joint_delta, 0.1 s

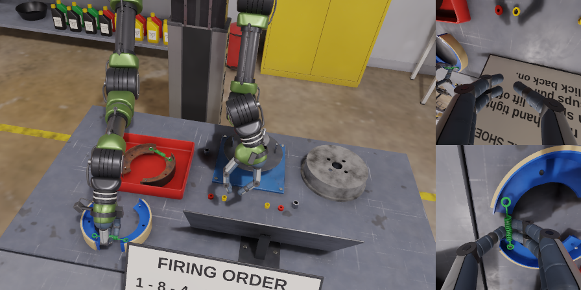R joints -13 47 47 -6 -54 -171, 781 -70 895, 0 0 -100, -100 -10 0, 6, tips 0 -11 144, 12 12 146, -12 12 146. L joints 3 22 109 -27 -109 -96, 628 257 1010, 39 -24 -89, 1 97 -25, 16, tips 0 17 145, 12 -17 147, -12 -16 146. Torso joints 620. Base. Camera 1348 260 1821, -74 -7 -67, -16 98 7

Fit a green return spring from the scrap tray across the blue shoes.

R500501537503463496494t500510496i500490496m500491496 L500499502500499499501t500500500i500500500m500501500 B500500500
